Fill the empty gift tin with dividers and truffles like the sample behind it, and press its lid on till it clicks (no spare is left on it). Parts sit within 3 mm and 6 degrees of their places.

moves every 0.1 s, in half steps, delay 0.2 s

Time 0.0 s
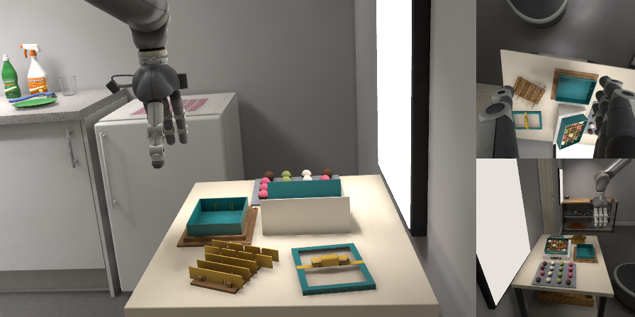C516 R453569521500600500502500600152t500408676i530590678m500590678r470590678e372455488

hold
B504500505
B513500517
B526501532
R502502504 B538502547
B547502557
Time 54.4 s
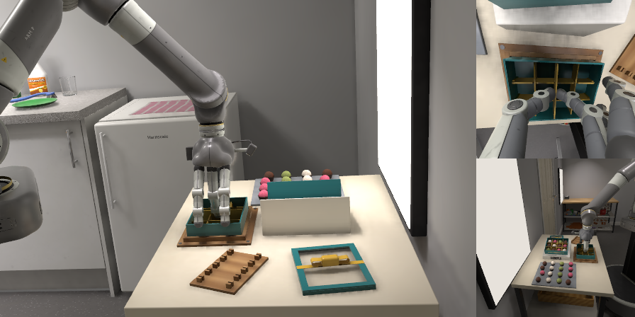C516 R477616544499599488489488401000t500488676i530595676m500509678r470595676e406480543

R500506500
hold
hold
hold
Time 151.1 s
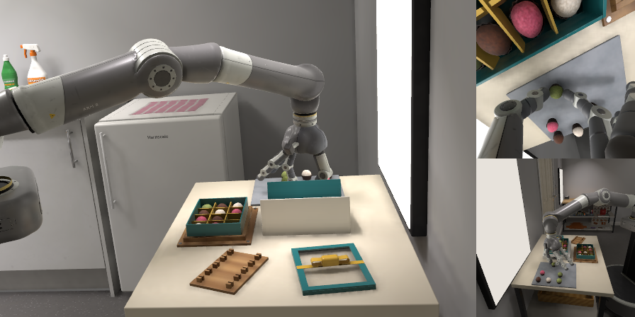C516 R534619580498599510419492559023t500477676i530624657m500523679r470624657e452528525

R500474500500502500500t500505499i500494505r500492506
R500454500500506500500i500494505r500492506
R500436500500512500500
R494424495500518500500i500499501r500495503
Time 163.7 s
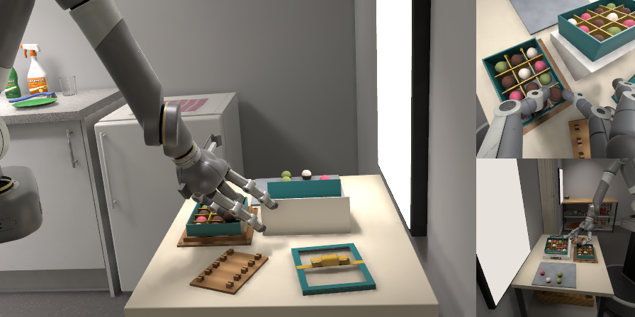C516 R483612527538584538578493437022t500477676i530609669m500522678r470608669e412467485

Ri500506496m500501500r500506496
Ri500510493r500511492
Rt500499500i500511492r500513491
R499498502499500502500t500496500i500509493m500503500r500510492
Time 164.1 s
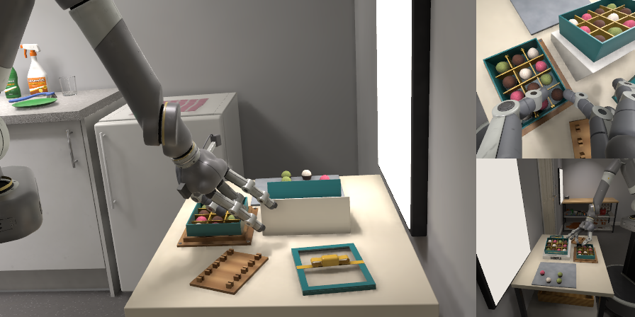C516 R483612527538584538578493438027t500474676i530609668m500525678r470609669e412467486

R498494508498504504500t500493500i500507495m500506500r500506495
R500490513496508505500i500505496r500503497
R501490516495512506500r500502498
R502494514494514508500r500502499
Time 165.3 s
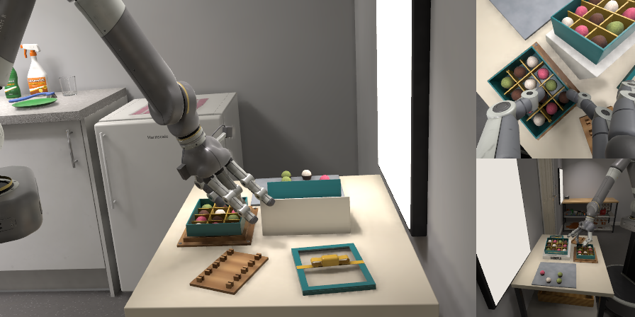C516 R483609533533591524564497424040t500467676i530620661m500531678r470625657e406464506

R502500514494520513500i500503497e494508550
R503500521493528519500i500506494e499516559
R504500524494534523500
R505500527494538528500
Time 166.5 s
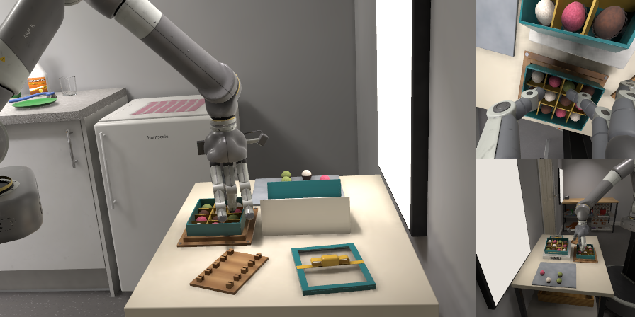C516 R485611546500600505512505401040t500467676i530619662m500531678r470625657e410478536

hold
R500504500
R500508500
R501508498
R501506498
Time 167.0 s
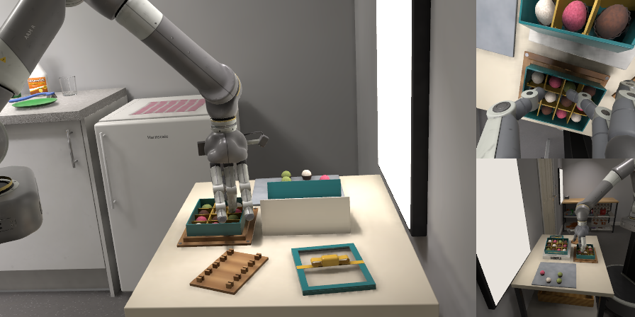C516 R485612546500600505511505401040t500467676i530619662m500531678r470625657e411478536

R503504495
R505502489
hold
R502500496
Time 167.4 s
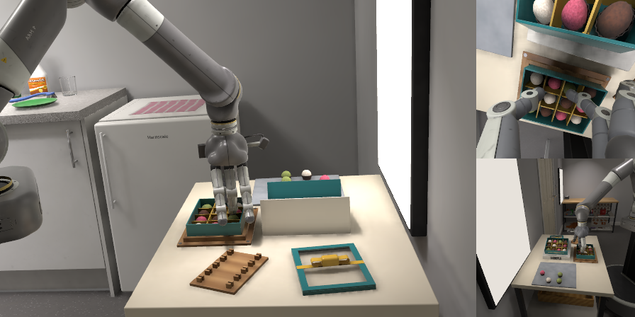C516 R485614546500600505511505401039t500467676i530619662m500530678r470625657e412479536

R498492499
R499482497
R501480483
R504482469
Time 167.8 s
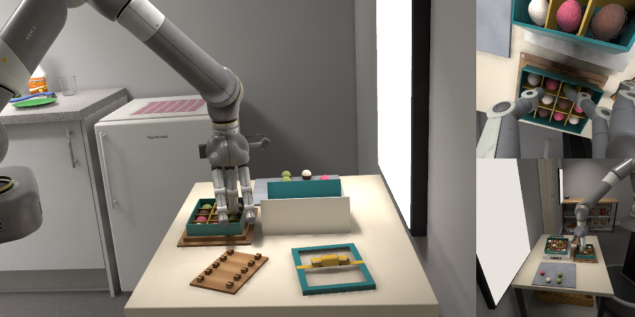C516 R485613544500600505511505401039t500467676i530619662m500530678r470625657e412479536

R504486467
R502490472
R501494483
hold
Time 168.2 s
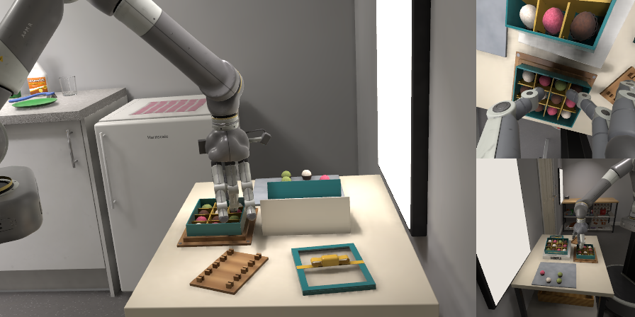C516 R486609539500600505511505401040t500467676i530619662m500530678r470625657e411476532

hold
hold
hold
R498502495
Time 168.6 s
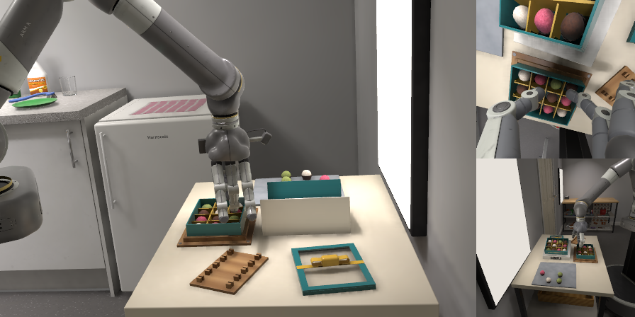C516 R486608537500600505511505401040t500467676i530619662m500530678r470625657e411476531

R495506491
R493510490
R495514491
R498514495
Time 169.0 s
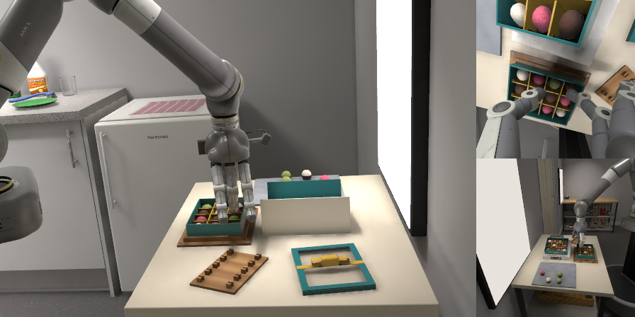C516 R486609536500600505511505401040t500467676i530619662m500530678r470625657e411476531

R499510497
R498506499
hold
hold
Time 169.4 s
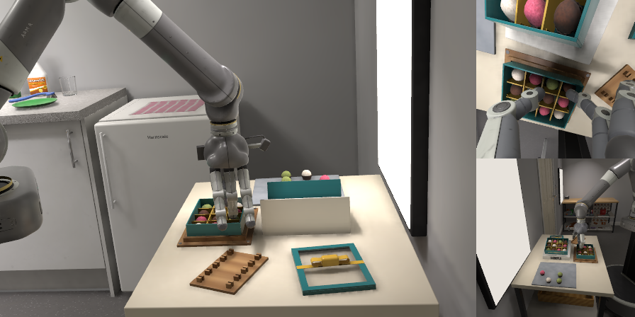C516 R485612535500600505511505401040t500467676i530619662m500530678r470625657e412476531

hold
R500504500
R500508500
R500508500
R500506500
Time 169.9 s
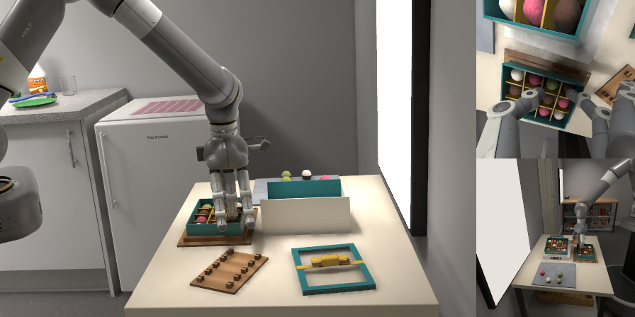C516 R485612535500600505511505401040t500467676i530619662m500530678r470625657e412477531

R498504499
R496502498
R496502498502500501500
R498500499
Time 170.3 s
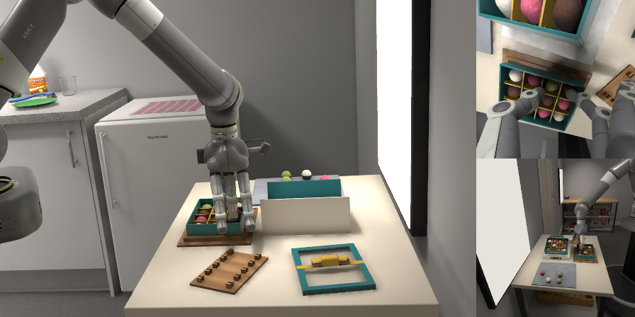C516 R485614535500600505511505401039t500467676i530619662m500530678r470625657e413477531

R500492500
R500482500
R505478489
R509480476
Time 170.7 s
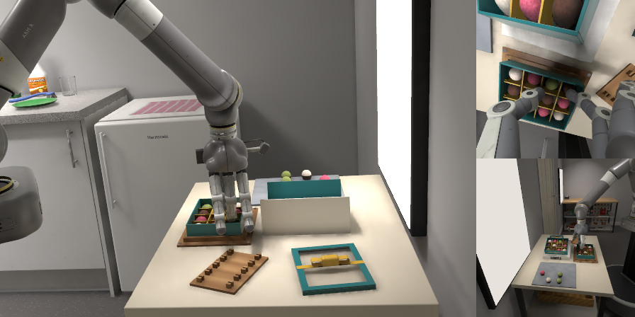C516 R484613534499600505511505401039t500467676i530619662m500530678r470625657e413477531

R517480453498502499500
R524482434
R531488419497502501500
R537496411496502500500
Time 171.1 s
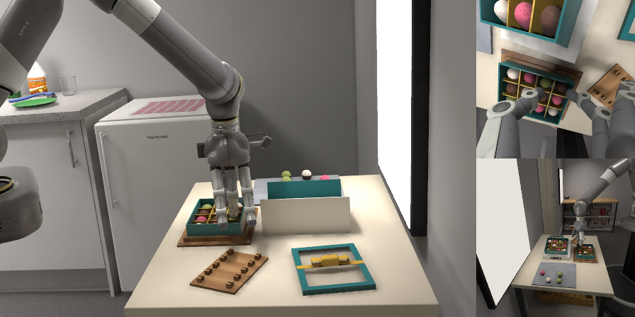C516 R487608529500600505511505401040t500467676i530619662m500530678r470625657e412475528

R543498412496504500500
R548500414496504500500
R559500419496504500500
R567500427496504498500
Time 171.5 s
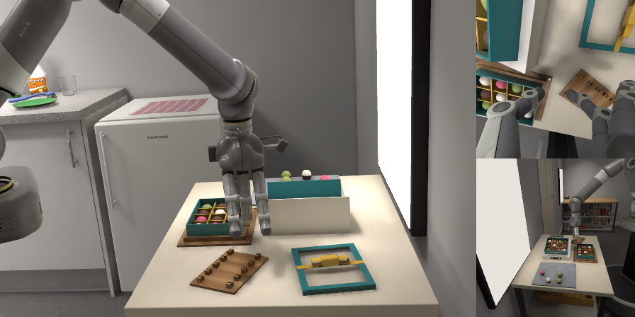C516 R495607510500600502508503400040t500467676i530619662m500530678r470625657e418477522

R575500438496504498500
R581500445496504498500
R586504452496504500500
R586508456496504498500
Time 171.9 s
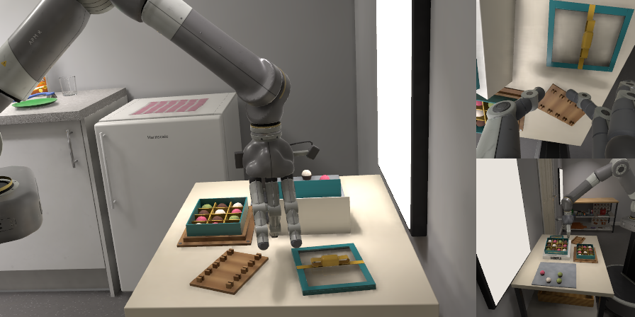C516 R509607494500600500505500400040t500467676i530619662m500530678r470625657e430484517

R574516464496502498500
R559522472
R539522483499500497500
R521516492
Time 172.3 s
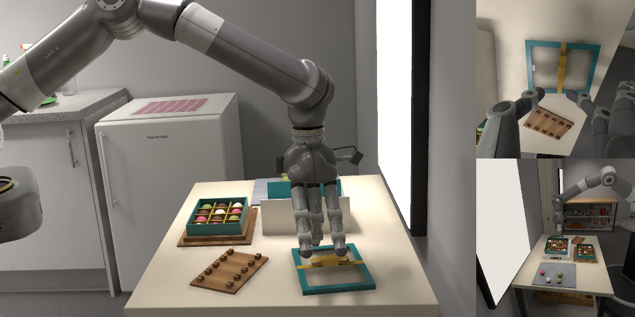C516 R528609484499600497503497400040t500467676i530619662m500530678r470625657e443498512

R508506497
hold
hold
hold
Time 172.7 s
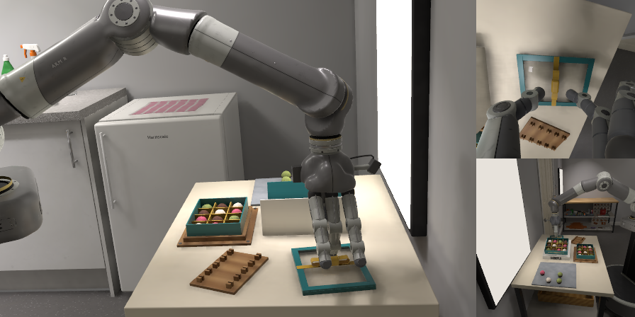C516 R534612481499600497503497400040t500467676i530619662m500530678r470625657e447504510

hold
R500510500498502499500t500506500m500495500
R500522500
R500530500m500495500
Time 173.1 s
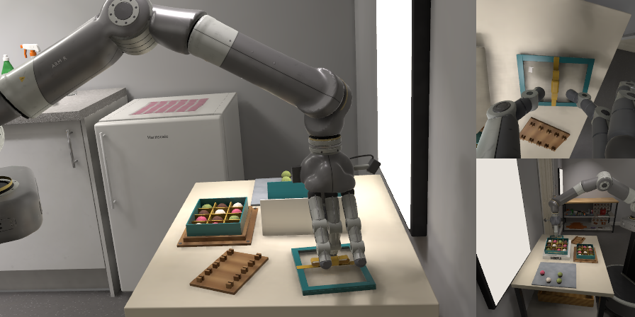C516 R534612481500600497503497400040t500467676i530619662m500530678r470625657e447504510

R499530497t500503499i500505495m500496499r500499501
R498524499t500504499i500502498m500494499r500495504
R500514500t500501500i500506495m500499500r500500499
R500506500r500501499
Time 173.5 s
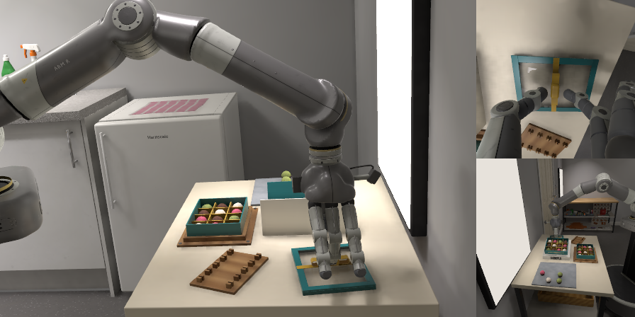C516 R534618481500600496502496400029t500473676i530619662m500525678r470625657e448507510

R500502500i500508493
Ri500503497
hold
Rt500504500m500496500
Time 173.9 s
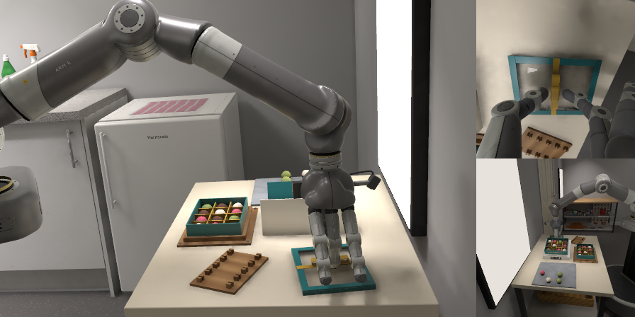C516 R534620481500600496502496400026t500474676i530624658m500523678r470624657e449508510

Rt500505500
Rt500505500m500495500
Rt500505500m500495500
Rt500505500m500496500
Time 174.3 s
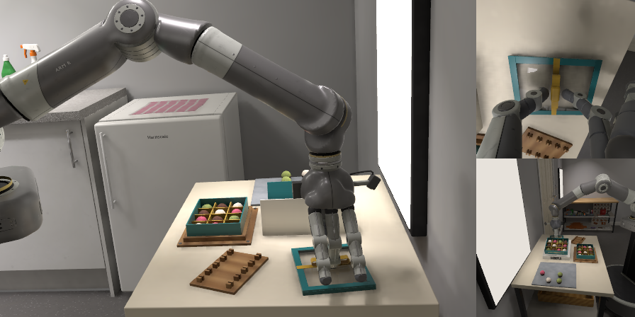C516 R534620481500600496502496400022t500476676i530624657m500521678r470624657e449508510

Rt500501500m500495500
Rt500504499i500499501m500494498r500499501
Rt500507497i500493506m500488495r500493506
Rt500512495m500483492
Ri500492506m500484493r500492506
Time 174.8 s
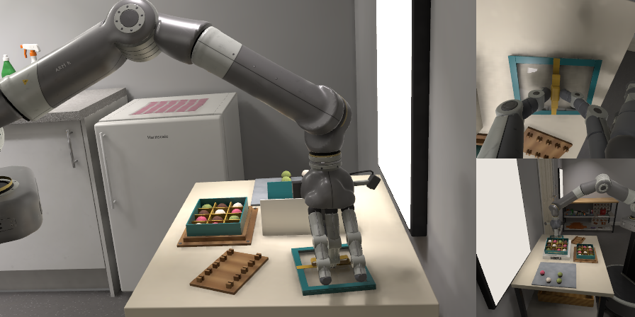C516 R534620481500600496502496400014t500479676i530624658m500517678r470624658e449508511

Rt500512495i500492506m500483493r500492506
Ri500492506r500492506
Rt500512496i500492505r500492505
R500494500i500492505r500492505
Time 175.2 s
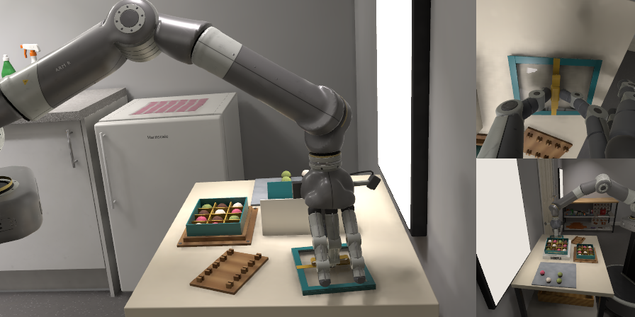C516 R534620481500600496502496400012t500481676i530614665m500516678r470614665e449508510

R500486500i500492505r500492505
R500474500i500492505r500492505
R500464500i500492504r500492504
R500450500
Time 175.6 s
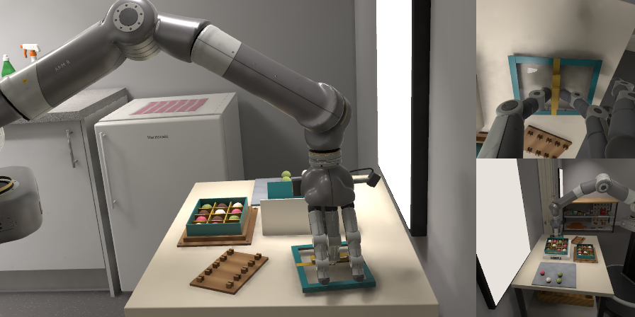C516 R534618481500600496502496400012t500481676i530605672m500516678r470605672e448507510

R500436500
R500422500i500496502r500496501
R499412502500502500500
R492408507
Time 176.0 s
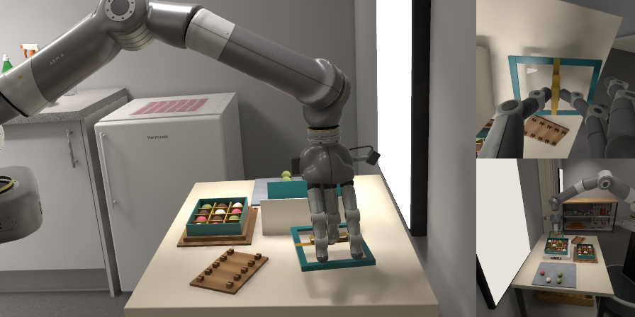C516 R534606481501600496502496400012t500481676i530598675m500516678r470597675e446502510

R483412518499502502500
R464432539499504502500
R450456556
R439478571502504501500
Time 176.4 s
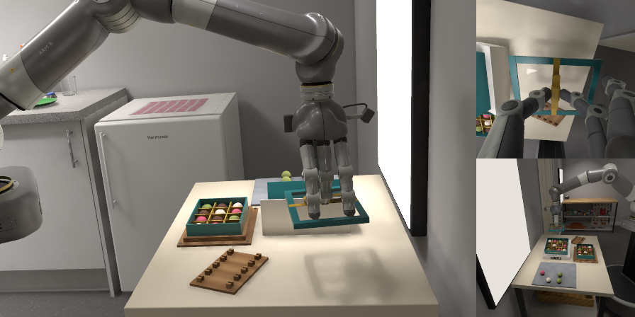C516 R531586484501600495500495400012t500481676i530594677m500516678r470594676e439493511

R432492576
R429498577499504502500
R430498580499504502500
R429500582499504502500
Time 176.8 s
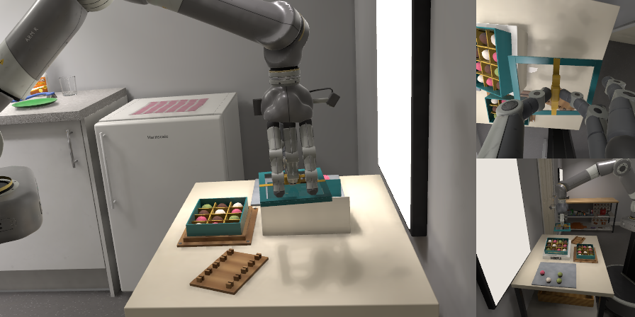C516 R517582499501600496497496400012t500481676i530594677m500516678r470594676e426482519

R429500577499504502500
R429500577501504503500
R430500580
R431502578499502502500
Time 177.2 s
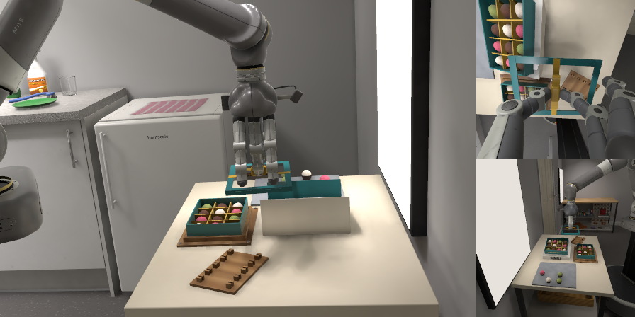C516 R503582515501600496494496400012t500481676i530594677m500516678r470594676e412473525

R429506577499504502500
R435518574502504501500
R444536564502504501500
R459556545
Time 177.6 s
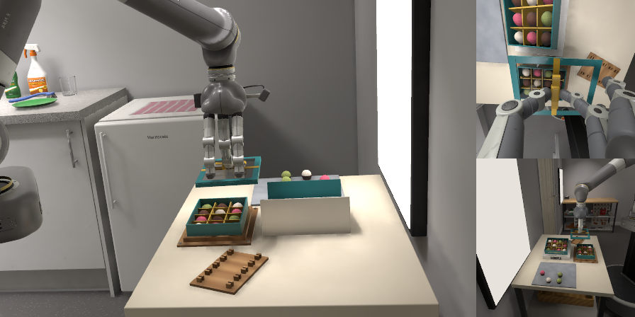C516 R485583534500600496491496400012t500481676i530594677m500516678r470594676e399468528

R474568528499502502500
R488568512
R498558504
R501538498
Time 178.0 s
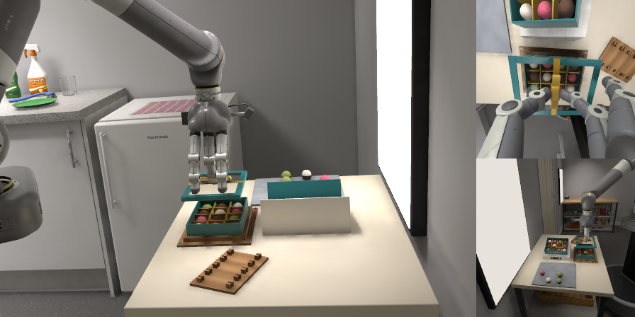C516 R477594543499600496489496401012t500481676i530594677m500516678r470594676e397470533

R501520498
R500508500
hold
R500498500
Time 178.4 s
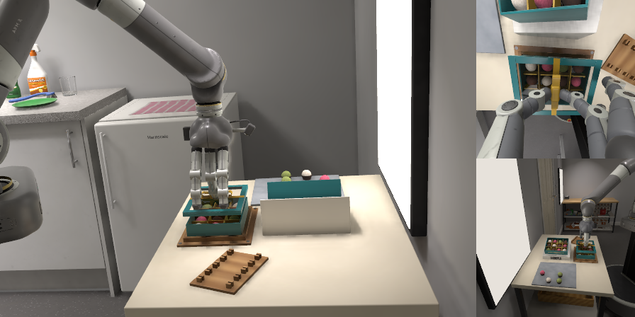C516 R477603543499600496489496401012t500481676i530594677m500516678r470594676e400473537

hold
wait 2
R500502500
R500506500
R500510500500502500500
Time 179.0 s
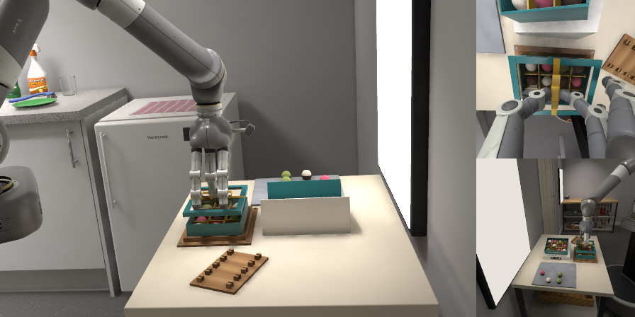C516 R477604544499600496489496401012t500481676i530594677m500516678r470594676e400473537

R500512500
R500510500
R501510498
R501510498
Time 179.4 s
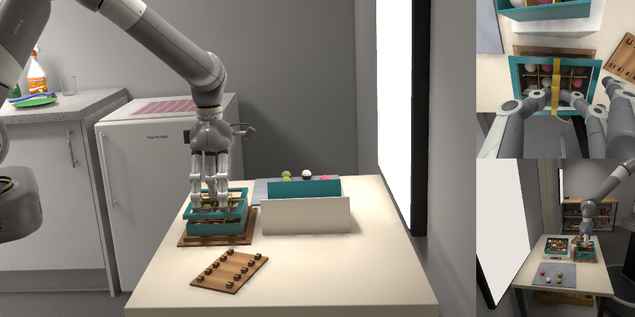C516 R477606544499600496488496401012t500481676i530594677m500516678r470594676e401474538

R500510500
R497510501
R498510499
R500508500
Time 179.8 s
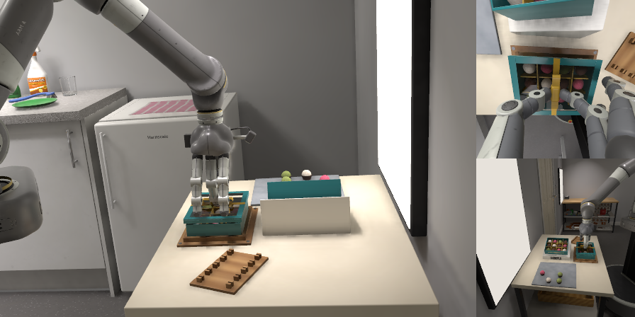C516 R477608544499600496488496401012t500481676i530594677m500516678r470594676e402475539

R500506500
hold
hold
hold
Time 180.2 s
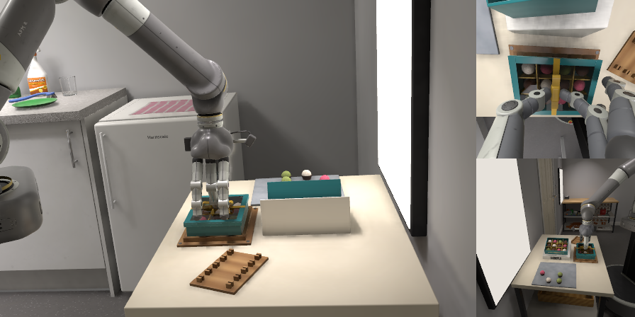C516 R477610543499600496488496401012t500481676i530594677m500516678r470594676e403476539

R500502500t500506498m500491497
R500506500t500499500m500499500
R500510500t500498500m500501500
R500514500t500497500m500502500
R500518500498500499500t500495500m500503499
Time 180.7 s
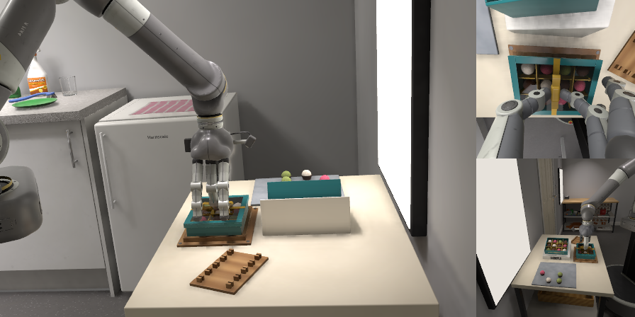C516 R477610543499600496488496401013t500480676i530594677m500517678r470594676e404476539

R501520498t500492501i500509496m500505499r500509496
R499524497t500490502i500517491m500505500r500519490
R499528497t500489503i500517490m500505501r500518490
R499530497t500487505i500515490m500506502r500516490
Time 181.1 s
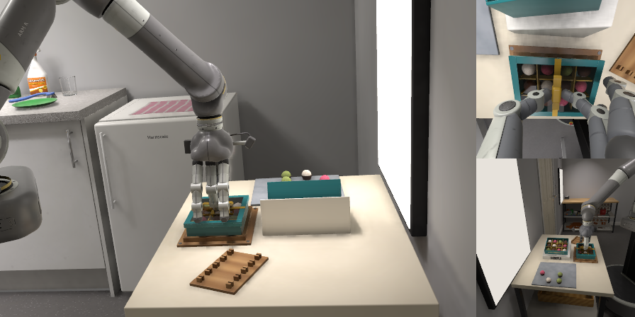C516 R477611544500600496488496401016t500481673i530599675m500521677r470599674e404476540

R499534497t500486505i500513490r500513491
R499538497t500485506i500512491m500507503r500510492
R504502502500500500500t500483506m500508503r500506495
Rt500482507m500508504r500503497
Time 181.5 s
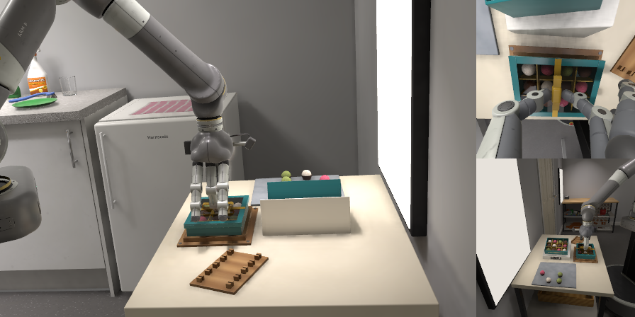C516 R477612544500600497488497401017t500481672i530618662m500521676r470620661e404477540

Rt500484505i500502498m500504502r500502498
Rm500498500
R499510502m500496499
Rt500490503
